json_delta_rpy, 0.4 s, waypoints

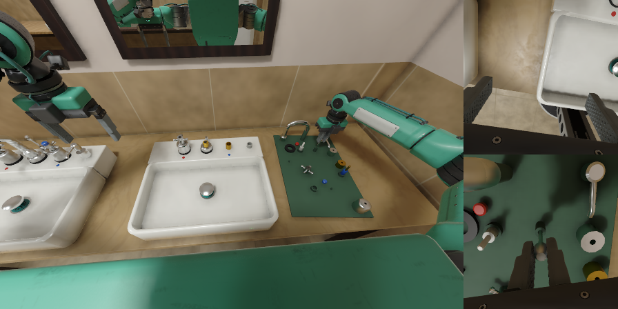R 633 -485 92, 0 -1 -100, 0 -100 1, 14. L 446 332 351, 0 1 -100, 0 -100 -1, 110. Base. Camera 131 -6 629, 63 -5 -77, -8 -100 0

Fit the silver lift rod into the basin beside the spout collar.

{"right": {"position": {"x": 0.0, "y": -0.2, "z": 11.9}, "rotation": {"roll": 0.0, "pitch": -0.1, "yaw": 0.0}, "grip": 0.00}, "base": {"forward": 0.1, "left": 0.1, "turn_left": 0.0}}
